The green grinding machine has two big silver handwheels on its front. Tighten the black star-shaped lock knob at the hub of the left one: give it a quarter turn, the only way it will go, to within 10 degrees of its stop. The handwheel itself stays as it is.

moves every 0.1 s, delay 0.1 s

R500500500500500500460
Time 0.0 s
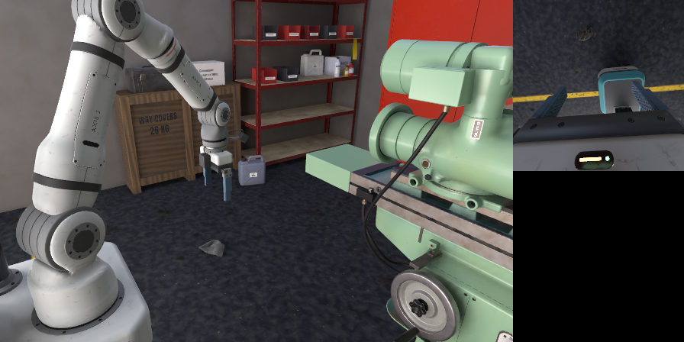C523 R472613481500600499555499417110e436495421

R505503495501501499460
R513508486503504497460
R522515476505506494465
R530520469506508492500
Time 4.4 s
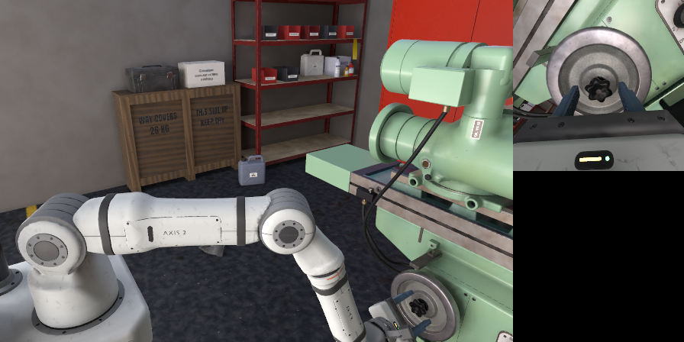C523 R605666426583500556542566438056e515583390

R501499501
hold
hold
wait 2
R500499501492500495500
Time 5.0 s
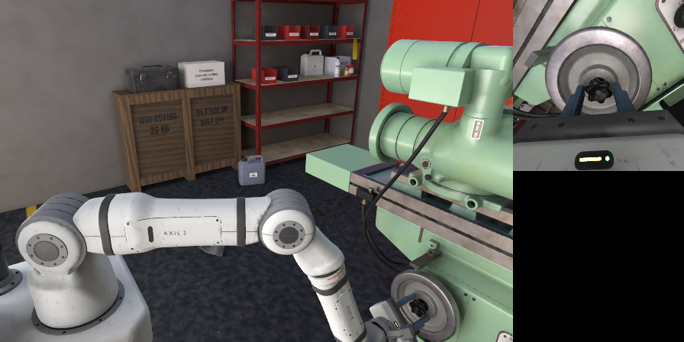C523 R605666426583500556542566438047e515583390

R500499501483500488500
R500499501471500481500
R500499501465500477500
R500499501470500480500
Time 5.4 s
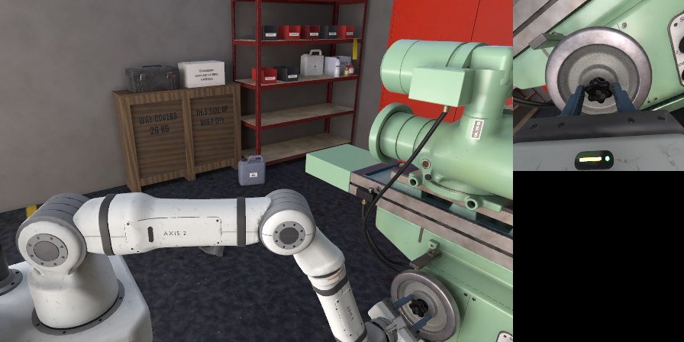C523 R605666426583500556554529421047e515583390

R500499501479500486500
R500499501484500489500
R500499501484500489500
R500499501484501489500
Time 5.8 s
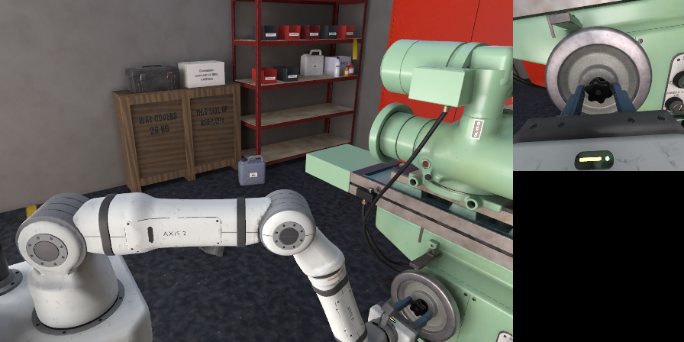C523 R605666426582500557557498418047e515583390

R500499501485501490500
R500499502485501490500
R500499502485501490500
R500499502486500490500
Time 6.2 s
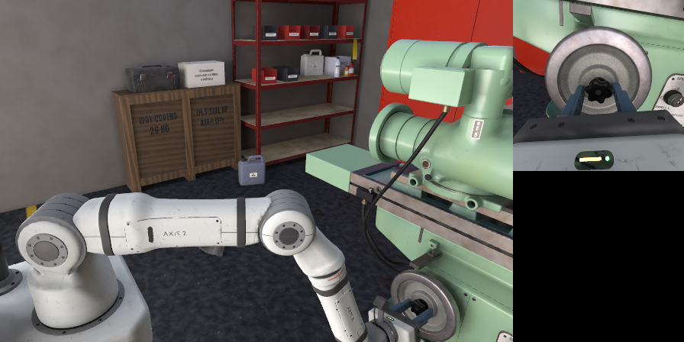C523 R605666426583500556554473420047e515583390

R499499502486500490500
R499499502486500490500
R499499502485501490500
R499499502481501487500
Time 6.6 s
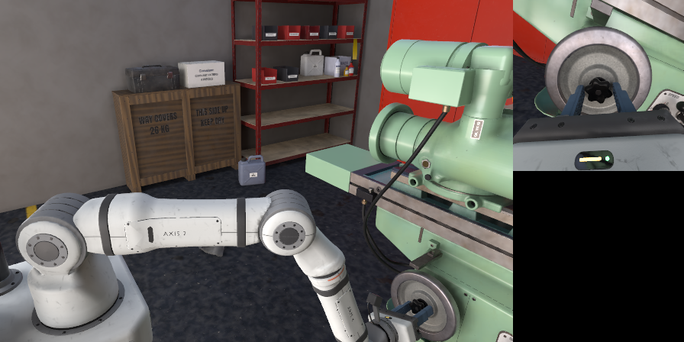C523 R605666425582500557550452428047e515583389

R499499502478501485500
R499499502481501487500
R499499502486501490500
R499499502490501492500
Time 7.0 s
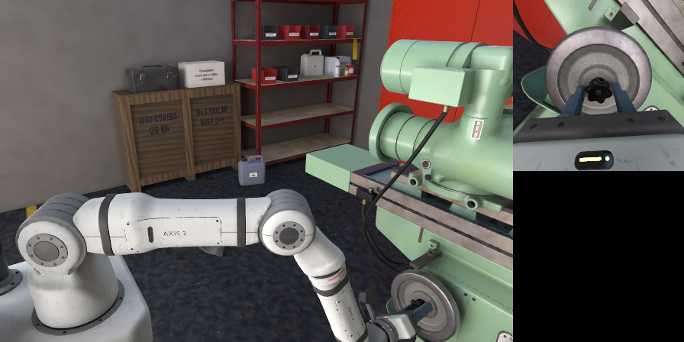C523 R605666425582500557539428443047e515583389

R499499502493501494513
hold
hold
R499500502498500498500
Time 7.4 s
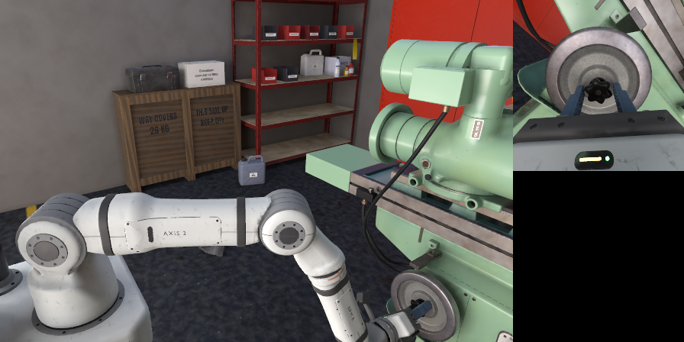C523 R605666426582500557536423447057e515583390

hold
hold
R500499500
hold
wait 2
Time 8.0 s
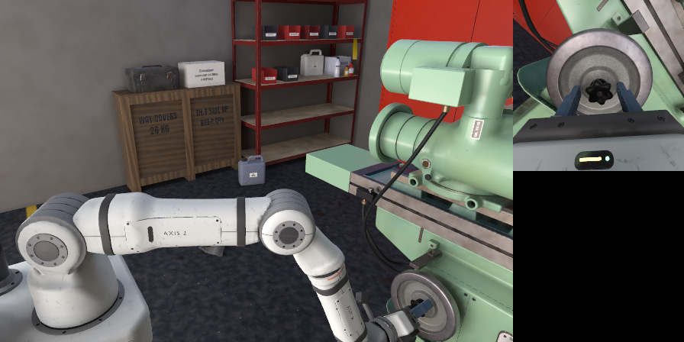C523 R605666426582500557535422448060e515583390

R493500495500500500520
R484500489500500500540
R474499482500500500540
R466500477500500500538
R461500474
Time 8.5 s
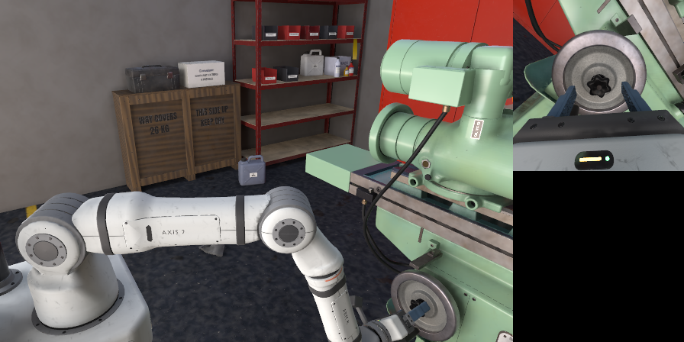C523 R597666420583500556535422448085e515579385

R462500474
R469500479
R478500485
R488500492
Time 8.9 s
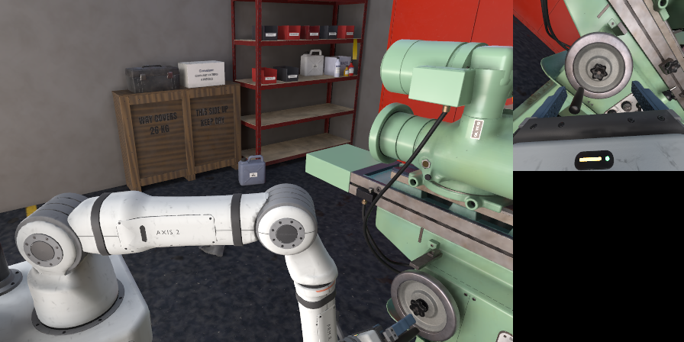C523 R582666410583500556535422448110e514575377

hold
R500500500
hold
hold
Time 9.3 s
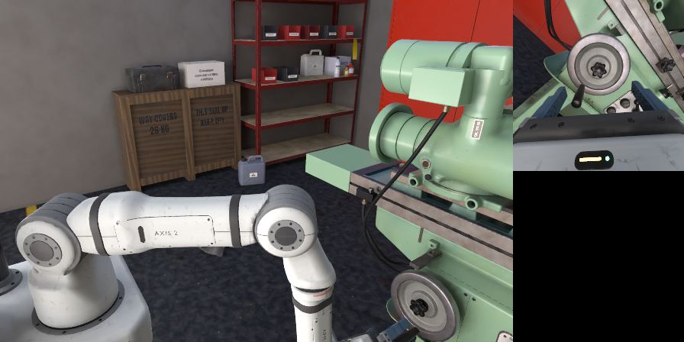C523 R580666409582500557535422448110e514575377

hold
hold
hold
hold
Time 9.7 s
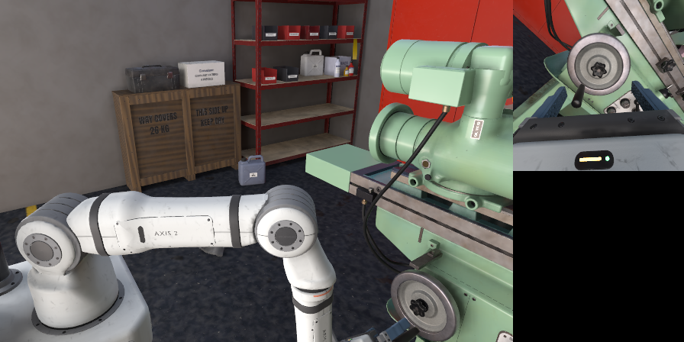C523 R580666409582500557535422448110e514575377

hold
hold
hold
hold
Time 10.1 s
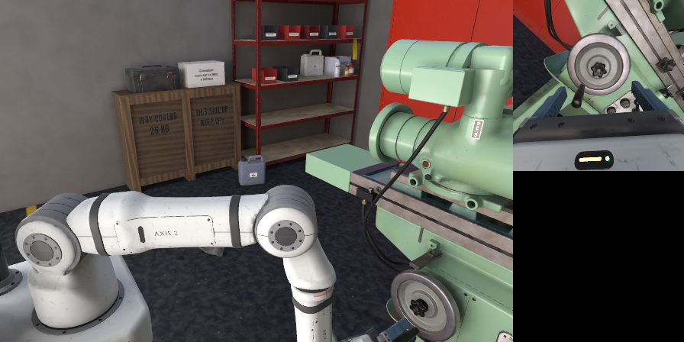C523 R580666409582500557535422448110e514575377

done
